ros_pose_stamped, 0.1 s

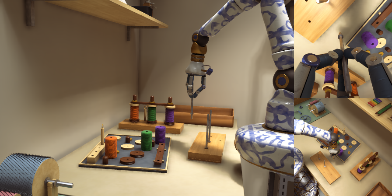R 419 -211 1016, 9 1 -100, 96 27 9, 2, tips 0 -8 146, 9 5 146, -8 5 147. Base. Camera 258 1121 1189, 27 -95 -14, -96 -27 2
pose: {position: {x: 0.4188, y: -0.2112, z: 1.0164}, orientation: {x: 0.603, y: 0.796, z: 0.029, w: 0.034}}
gripper: {position: 0.0023}
thumb: {thumb_x: 0.0000, thumb_y: -0.0084, thumb_z: 0.1460}
index: {index_x: 0.0091, index_y: 0.0047, index_z: 0.1463}
middle: {middle_x: -0.0076, middle_y: 0.0045, middle_z: 0.1465}
base: {forward: 0.0000, left: 0.0000, turn_left: 0.000}

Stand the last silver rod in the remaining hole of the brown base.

pose: {position: {x: 0.3770, y: -0.2458, z: 1.0030}, orientation: {x: 0.604, y: 0.796, z: 0.023, w: 0.029}}
gripper: {position: 0.0000}
thumb: {thumb_x: 0.0000, thumb_y: 0.0041, thumb_z: 0.1390}
index: {index_x: -0.0079, index_y: -0.0045, index_z: 0.1354}
middle: {middle_x: 0.0081, middle_y: -0.0046, middle_z: 0.1355}
base: {forward: 0.0001, left: 0.0000, turn_left: 0.000}
